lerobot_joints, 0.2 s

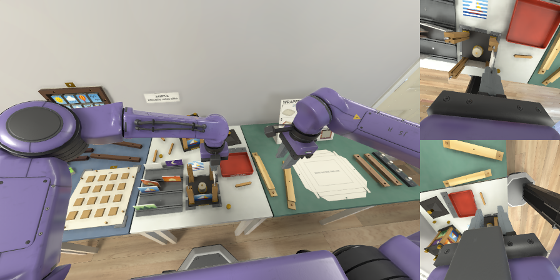R joints 154 76 44 130 72 116 -80, 370 -290 302, 0 0 -100, -100 -1 0, 34. L joints 118 6 66 94 -38 -82 -80, 425 -58 214, -1 0 -100, -1 -100 0, 2. Torso joints 786. Base. Camera 129 -9 701, 67 -8 -74, -11 -99 0
{"right_j1.pos": 153.5, "right_j2.pos": 75.7, "right_j3.pos": 44.1, "right_j4.pos": 129.7, "right_j5.pos": 71.8, "right_j6.pos": 116.0, "right_j7.pos": -80.4, "right_grip.pos": 36, "left_j1.pos": 117.9, "left_j2.pos": 5.6, "left_j3.pos": 66.0, "left_j4.pos": 94.4, "left_j5.pos": -37.9, "left_j6.pos": -82.3, "left_j7.pos": -79.7, "left_grip.pos": 2, "t1.pos": 786.2, "forward.pos": 0.0, "left.pos": 0.0, "turn_left.pos": 0.0}

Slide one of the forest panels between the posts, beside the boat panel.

{"right_j1.pos": 153.5, "right_j2.pos": 75.7, "right_j3.pos": 44.1, "right_j4.pos": 129.7, "right_j5.pos": 71.8, "right_j6.pos": 116.0, "right_j7.pos": -80.4, "right_grip.pos": 36, "left_j1.pos": 117.7, "left_j2.pos": 5.5, "left_j3.pos": 65.9, "left_j4.pos": 94.4, "left_j5.pos": -38.2, "left_j6.pos": -82.0, "left_j7.pos": -79.7, "left_grip.pos": 0, "t1.pos": 786.2, "forward.pos": 0.0, "left.pos": 0.0, "turn_left.pos": 0.0}
